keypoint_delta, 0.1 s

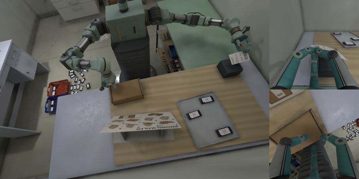R -259 759 397, -9 100 -2, -66 -4 75, 40, tips 0 -28 147, 24 14 146, -24 14 146. L 679 783 619, 17 17 -97, -84 -49 -24, 0, tips 0 8 146, 6 -2 147, -7 -4 147. Base. Camera 1785, -12 90 42, 99 13 0

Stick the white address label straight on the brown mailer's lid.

R500500500504500496498500503t500500500i501500500m500500500 L500494502500500499500500499t500493496i489505493m511506494 B500500500
